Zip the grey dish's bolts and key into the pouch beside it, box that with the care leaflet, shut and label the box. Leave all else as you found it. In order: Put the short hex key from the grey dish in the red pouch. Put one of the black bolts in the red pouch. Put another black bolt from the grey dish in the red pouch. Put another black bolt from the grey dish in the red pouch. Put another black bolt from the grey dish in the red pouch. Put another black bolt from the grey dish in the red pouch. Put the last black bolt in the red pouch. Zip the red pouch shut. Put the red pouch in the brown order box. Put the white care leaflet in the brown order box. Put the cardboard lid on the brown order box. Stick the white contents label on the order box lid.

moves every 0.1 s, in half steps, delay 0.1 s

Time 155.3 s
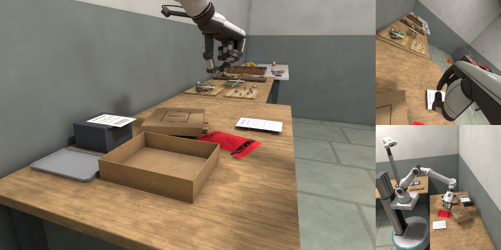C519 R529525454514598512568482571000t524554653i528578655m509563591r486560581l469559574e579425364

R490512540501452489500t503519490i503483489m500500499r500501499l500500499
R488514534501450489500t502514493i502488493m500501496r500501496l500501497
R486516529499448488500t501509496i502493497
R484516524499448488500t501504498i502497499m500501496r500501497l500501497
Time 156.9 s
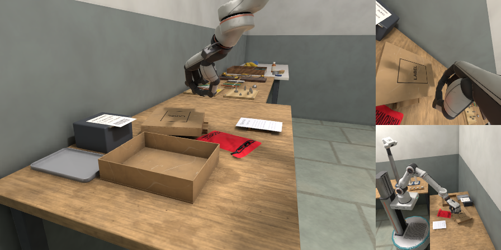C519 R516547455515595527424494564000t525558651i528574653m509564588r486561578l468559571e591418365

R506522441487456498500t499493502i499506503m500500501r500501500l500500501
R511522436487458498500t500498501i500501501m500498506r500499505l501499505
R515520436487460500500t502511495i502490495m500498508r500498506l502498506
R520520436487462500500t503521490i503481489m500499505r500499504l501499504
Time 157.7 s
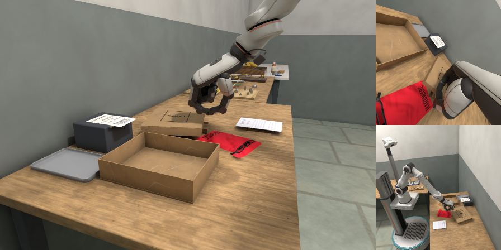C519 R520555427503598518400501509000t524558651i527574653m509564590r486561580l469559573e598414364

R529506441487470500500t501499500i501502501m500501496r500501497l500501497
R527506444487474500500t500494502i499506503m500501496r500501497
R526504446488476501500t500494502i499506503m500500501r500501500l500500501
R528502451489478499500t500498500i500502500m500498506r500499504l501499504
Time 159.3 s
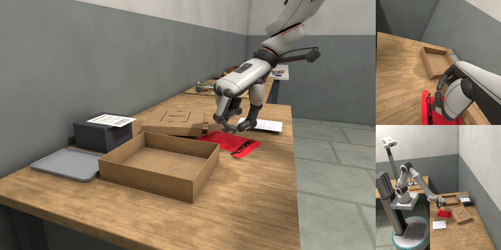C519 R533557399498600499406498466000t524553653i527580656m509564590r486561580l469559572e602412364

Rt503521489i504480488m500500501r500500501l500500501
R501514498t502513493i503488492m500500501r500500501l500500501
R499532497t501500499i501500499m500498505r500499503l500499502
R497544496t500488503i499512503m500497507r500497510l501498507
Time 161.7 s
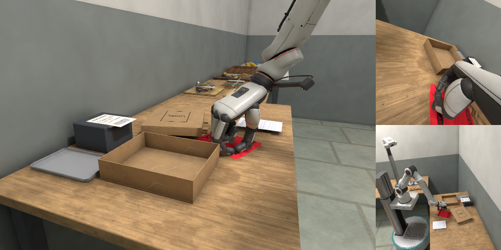C519 R532572398497600499406497466000t525555655i526576657m509562605r486557594l470555585e595420372

Rt500501500i501495499
Rt501507496i502492496m500500498r500500498l500500498
Rt502516491i503484490m500500496r500500496l500500496
Rt504525485i505477484m500500495r500500496l501500496
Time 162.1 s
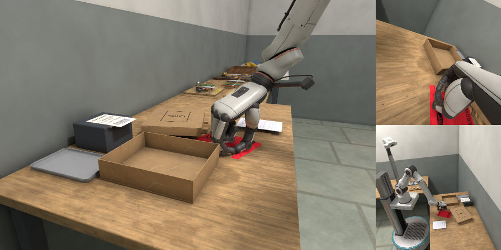C519 R532572398497600499406497466000t525555655i527574657m509562604r486557593l470555584e595420372

Rm500500495r500500496l501501496
Ri505478485m500500496r500500496l501501496
Rm500500496r500500496
Rm500500496r500501496l500501497
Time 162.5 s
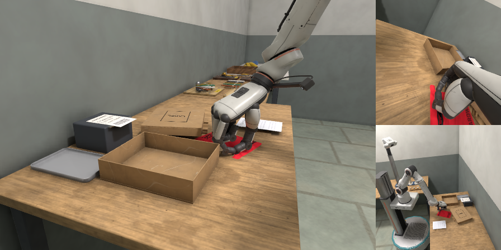C519 R532572398497600499406497466000t525556654i527574656m509562598r486557587l470556578e595420372

Rm500500496r499501496l500501497
Rm500500496r499501496l500501497
Rm500500496r499501496l500501497
Rm500501496
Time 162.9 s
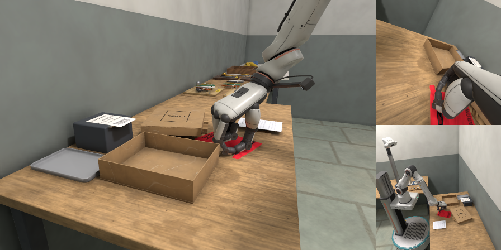C519 R532572398497600499406497466000t525556654i527574656m509562593r486558582l470558575e595420372

Rr500502498l500501498
Rm500502498l500501499
Rr500502499
R502496501r499502499
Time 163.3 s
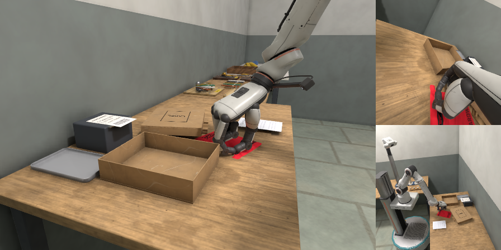C519 R532572398497600499406497466000t525556654i527574656m509564589r486560580l469559572e595420372

R502486501
R504474502
R504470502
R504474502
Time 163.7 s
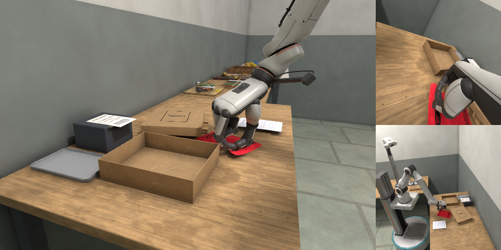C519 R532567398497600499406497466000t525557654i527574656m509564589r485561579l469559572e597417370

R504486500
R503494499
hold
hold
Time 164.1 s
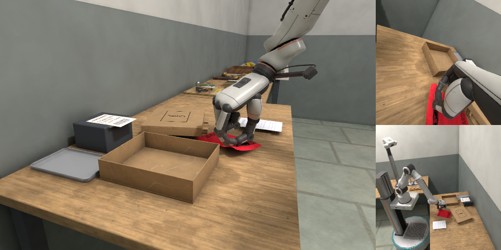C519 R533566399497600499406497466000t525557654i527574656m509564589r485561579l469559572e598416369

R499474502
R499450506
R498436513
R497434516
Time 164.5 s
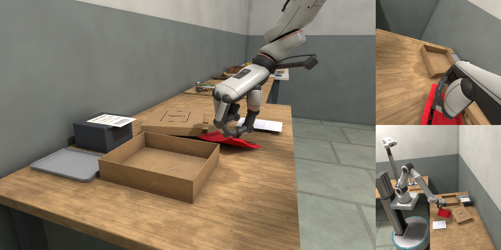C519 R532557400497600500406497466000t525556654i527574656m509564589r485561579l469559572e602413365

R496434518
R497436521
R498444519
R498454514
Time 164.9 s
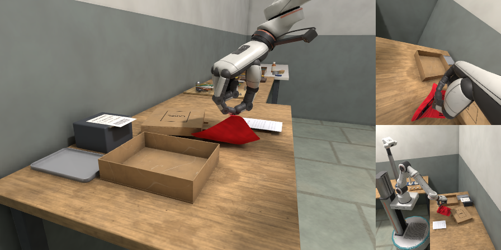C519 R531543404497600499406497466000t525556654i527574656m509564589r485561579l469559572e607409360

R498472508
hold
hold
hold
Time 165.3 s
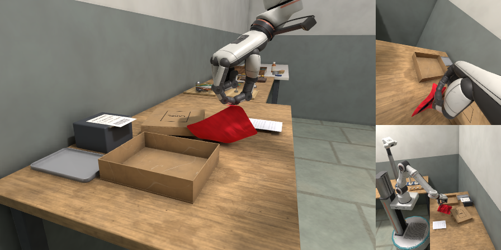C519 R531540406497600499406497466000t525556654i527574656m509564589r485561579l469559572e607409359

hold
hold
Rr500497503
Rr500499507
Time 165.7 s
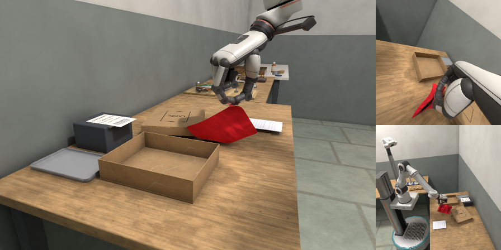C519 R531540406497600499406497466000t525556654i527574656m509564589r485560580l469559572e607409359

Rr500499507
Rr500499508
Rr500499507
Rr500499506
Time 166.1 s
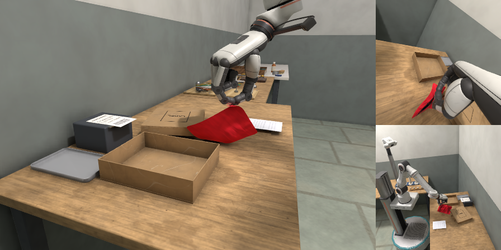C519 R531540406497600499406497466000t525556654i527574656m509564589r486558590l469559572e607409359

Rr500498505
Rr500497504
Rr500497504
Rr500497504
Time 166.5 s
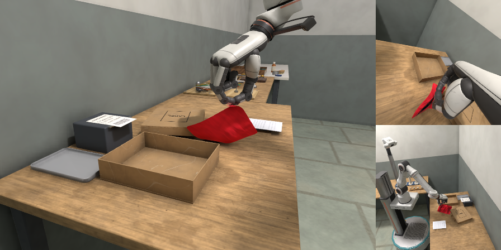C519 R531540406497600499406497466000t525556654i527574656m509564589r486555595l469559572e607409359

Rr500497504
Rr500498504
R504500497r500498504
R509522491r500498504
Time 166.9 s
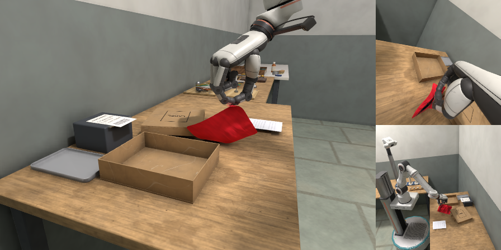C519 R531540405497600499406497466000t525556654i527574656m509564589r486552601l469559572e607409359

R517546484500498500500r500498504
R523560480r500498504
R524562478500498500500r501498504
R521560479500498500500r501498504
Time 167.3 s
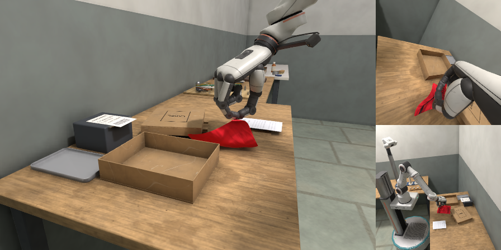C519 R535552401497600499407497465000t525556654i527574656m509564589r486549606l469559572e605411363

R519558483500498500500r500498504
R514550489500498500500r500498504
R510542494r500498504
R506540496r500499505
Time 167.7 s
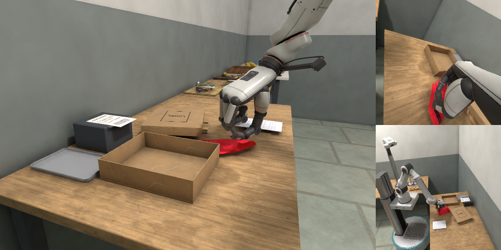C519 R538564399497600499407497463000t525556654i527574656m509564589r487546611l469559572e601415369

R505536498r500499505
R503520499r500499505
R503504499r500499505
Rr500499505
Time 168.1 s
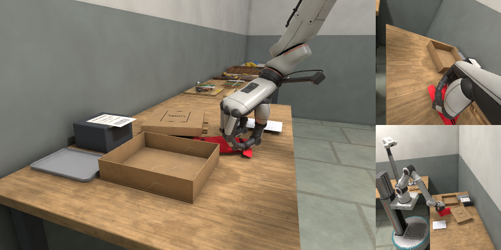C519 R538569399497600499407497463000t525556654i527574656m509564589r487545618l469559572e599418372

Rr500499505
Rr500499504
hold
R503498495500492500500
R504498487500476500500
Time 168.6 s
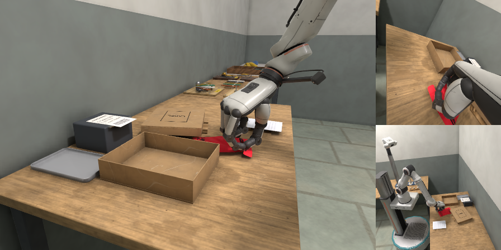C519 R539569398497600499408497461000t525556654i527574656m509564589r487544624l469559572e599418372

R505498480500464500500
R505498480500462500500
R506498478501460498500
R507500477501460498500
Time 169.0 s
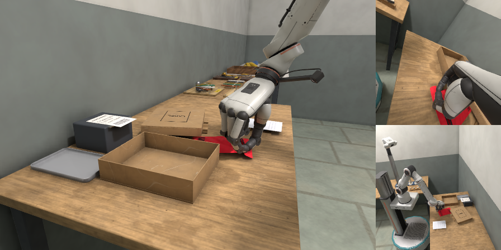C519 R540569394498600499423498436000t524557654i527574656m509564589r487544624l469559572e597419373

R506500478500460500500
R506498478500460500500
R507498481500460500500
R507500481501460498500
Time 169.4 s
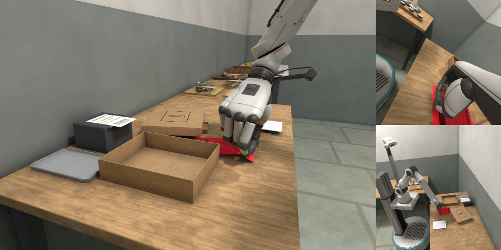C519 R541569389498600499446498416000t523557654i527573656m509564589r487544624l469559572e593421373

R506500483501460498500t505523487
R504498482500462500500
R506500483498462499500
R506500483501460498500
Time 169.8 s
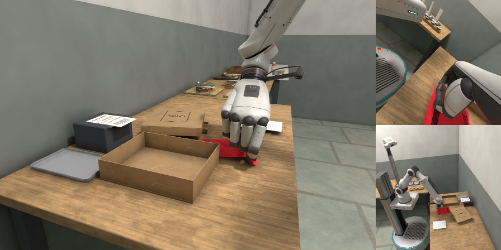C519 R542569385499600499474499403000t523557654i527573656m509564589r487544624l469559572e589424372

R506500483501460498500
R506500483500460500500
R506500483500462500500
R506500483501460498500
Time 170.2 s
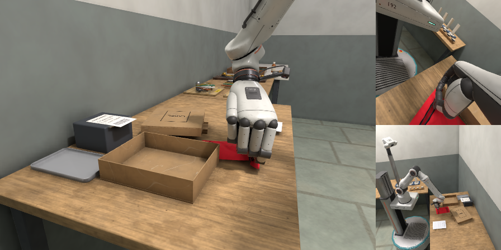C519 R543569382499600499505499400000t523557654i527573656m509564589r487544624l469559572e584425370

R506500483501460498500
R506500483500460500500
R506498483502464501500
R505498485503466499500
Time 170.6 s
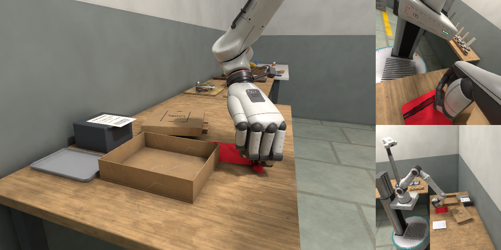C519 R544569378499600500534500406000t523557654i527573656m509564589r487544624l469559572e580426367

R503498488501476498500
R503500495500490500500
R503500499500498500500
hold
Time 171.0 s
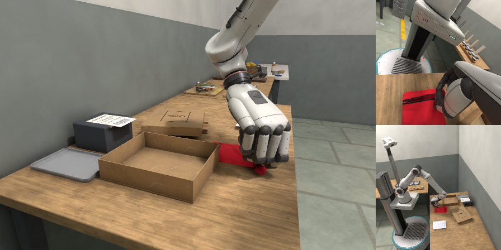C519 R544570377499600500545500411000t523557654i527573656m509564589r487544624l469559572e579426365

hold
R503498499
R502498501498496499500
R501498503495482497500
R500498504492468494500
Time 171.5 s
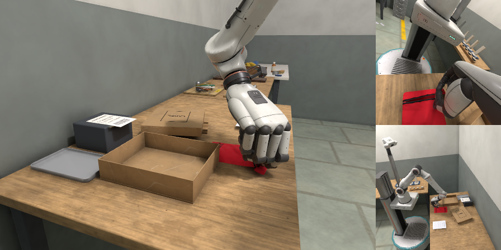C519 R544569377500600499547499412000t523557654i527573656m509564589r487544624l469559572e577427365

R499500506491464491500
R499500506490464493500
R501500507492464494500
R501500507492464494500
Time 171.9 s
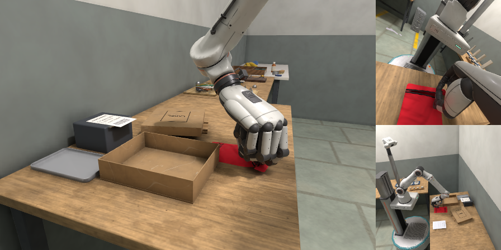C519 R544569378506599492569490428000t523557654i527573656m509564589r487544624l469559572e571433365

R499500506493464492500
R499500506493464492500
R500500504492464494500
R499498506492464494500
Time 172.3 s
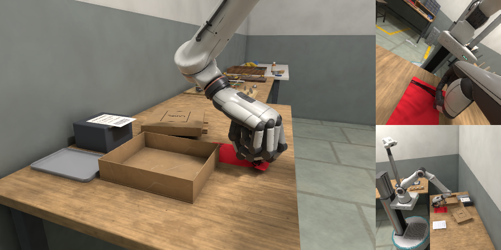C519 R544569379514598488585482451000t522557654i527573656m509564589r487544624l469559572e566438363

R499498506493466492500
R498500504494472495500
R502500501497486496500
hold
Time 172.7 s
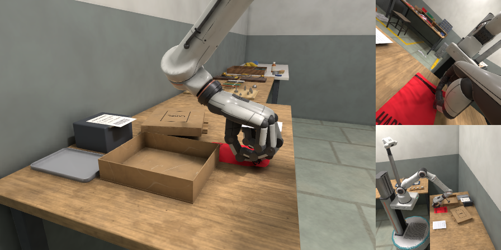C519 R544569380521597486593476473000t522557654i527573656m509564589r487544624l469559572e562441361

hold
Rr500503507
Rr499507511
Rr499508511
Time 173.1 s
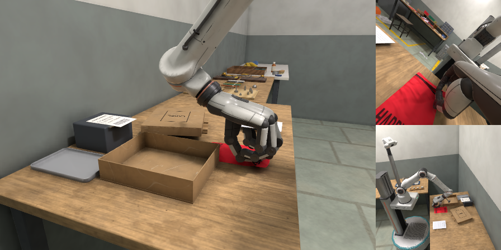C519 R544569380522597487593475473000t522557654i527573656m509564589r487547630l469559572e562441361

Rr499509511
Rr499508509
Rr499506508
Rr500503506
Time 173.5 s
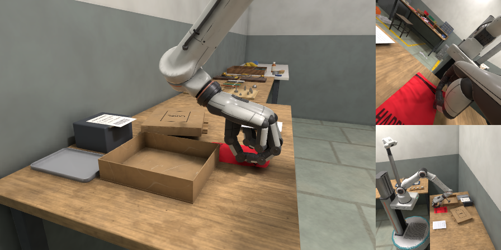C519 R544569380522597487593475473000t522557654i527573656m509564589r485557643l469559572e562441361

Rr500502505
Rr500502505
Rr499502505
Rr500502505
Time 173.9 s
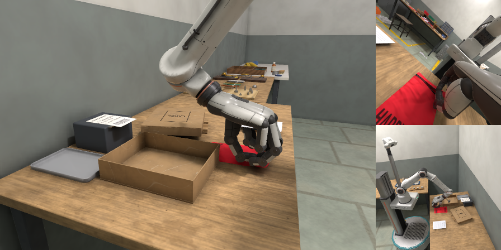C519 R544569380522597487593475473000t522557654i527573656m509564589r485560650l469559572e562441361

Rr500502505
R502500501497498501500r500502504
R502500501491492500500r499502504
R502498501486488502500r499502504
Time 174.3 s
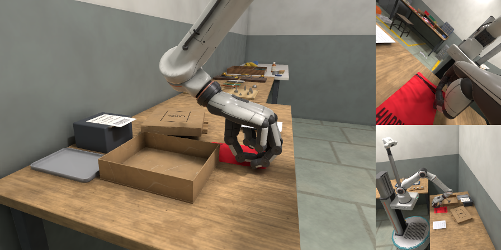C519 R544569380522596484594475477000t522557654i527573656m509564589r485562656l469559572e562441361

R502498501484488501500r500502504
R504498502484488501500r500503504
R502500501489492499500r500503504
Rr499503504
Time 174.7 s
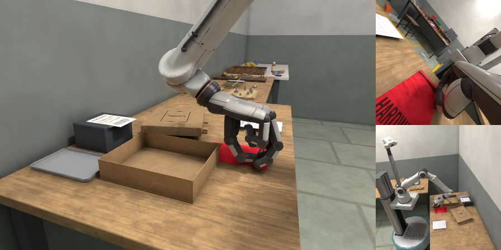C519 R544569380523594475595473487000t522557654i527573656m509564589r484566661l469559572e561443362

Rr499503504
Rr500503504
Rr500503504
hold
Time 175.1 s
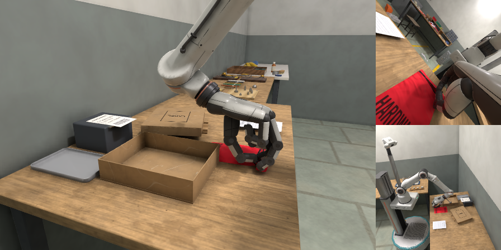C519 R544569380523594475595473487000t522557654i527573656m509564589r484570667l469559572e561443362

hold
hold
R503498499504500502500
R504502497513498502500
R502504496520498501500
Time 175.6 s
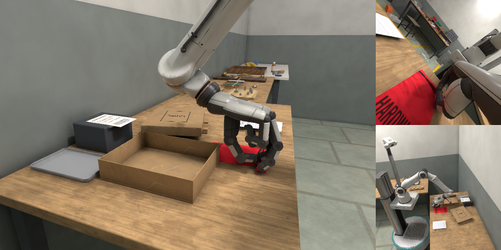C519 R544570380523595479596474487000t522557654i527573656m509564589r483571668l469559572e561442361

R502504496521500499500
R504502497518500500500
R503504499r500501501
Rr499502502
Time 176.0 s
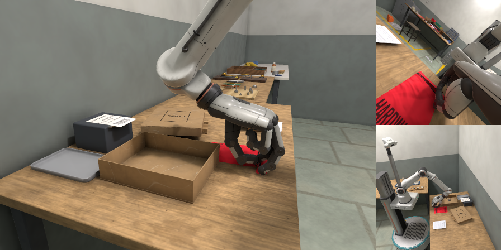C519 R544570380523597491596476484000t522557654i527573656m509564589r483570667l469559572e561440358

Rr499503503
Rr499502503
Rr500502503
hold
Rr499516506
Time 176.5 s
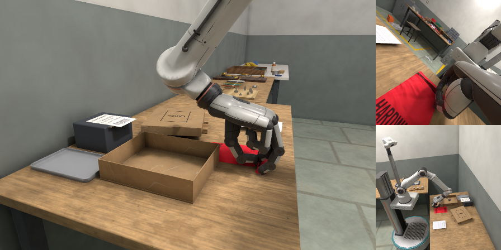C519 R544570380523597490596476484000t522557654i527573656m509564589r483570668l469559572e561440358

Rr500516506
hold
Rr499516506
Rr497516505
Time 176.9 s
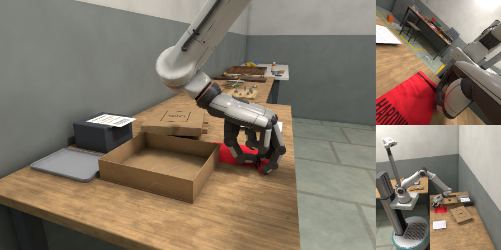C519 R544569380523597490596476484000t522557654i527573656m509564589r483580670l469559572e561440358

Rr495515505
Rr494515505
Rr494511504
Rr496507503
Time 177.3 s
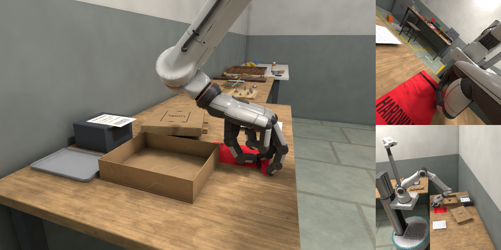C519 R544569380523597490596475484000t522558654i527573656m509564589r479589673l469559572e561440358

Rr500501502
Rr503496501
Rr505492500
Rr505491499
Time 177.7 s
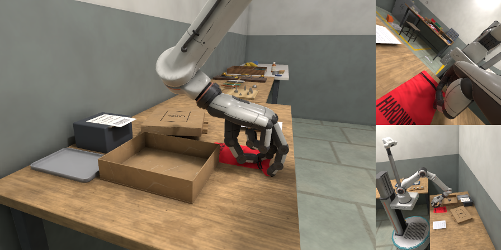C519 R544569380524597490595475484000t522558654i527573656m509564589r480588674l469559572e561440358

R502508501504502502500r504489498
R500508504504516502500r503488496
R501506507504530500500r501488495
R501506507504536500500r498493496
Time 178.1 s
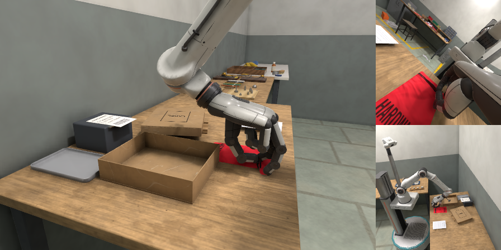C519 R544569380523596487593474474000t522557654i527573656m509564589r485577670l469559572e562441360

R501504507504536500500r497502499
R504504506502536501500r496510502
R504504506500534500500r498509503
R503502504500522500500r499509504
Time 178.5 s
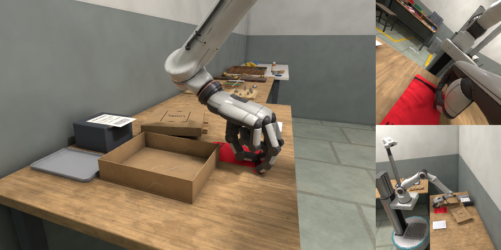C519 R544570382520597483583474450000t522557654i527573656m509564589r481582670l469559572e564443367

R503502499r501506504
Rr502504503
Rr502503503
Rr502507502
Rr501508499
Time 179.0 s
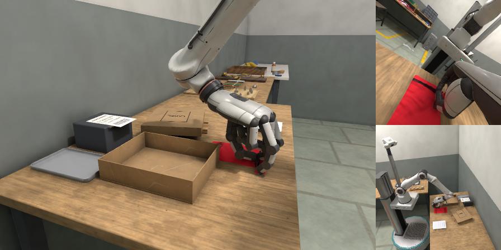C519 R544569381519597482581474448000t522557654i527573656m509564589r483585672l469559572e564443368

hold
Rr499507498
Rr499509501
hold
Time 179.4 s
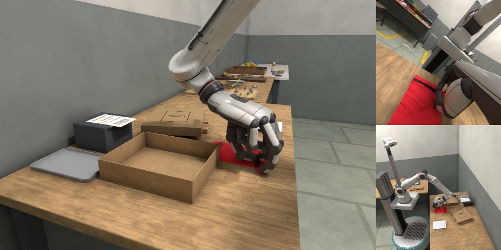C519 R544570381519597482581474448000t522557654i527573656m509564589r483594671l469559572e564443368

Rr499504502
hold
hold
hold
R502500501502506501500
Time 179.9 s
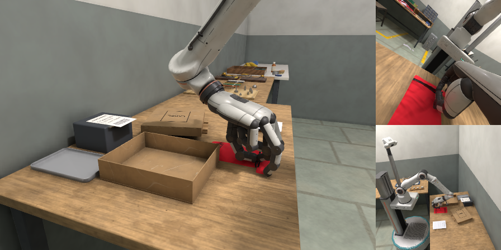C519 R544570381519597483581474448000t522557654i527573656m509564589r482600673l469559572e564443367

R505504504503520504500
R507506508504532506500r500499500
R507508508505536509500r501496500
R504508506505530509500r501491499
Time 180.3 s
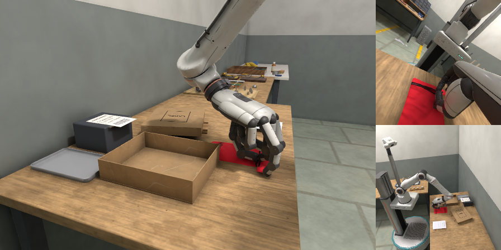C519 R545570383512597481570478433000t522557654i527573656m509564589r482606673l469559572e569440371

R500508504505518504500r501487499
hold
Rr500488498
hold
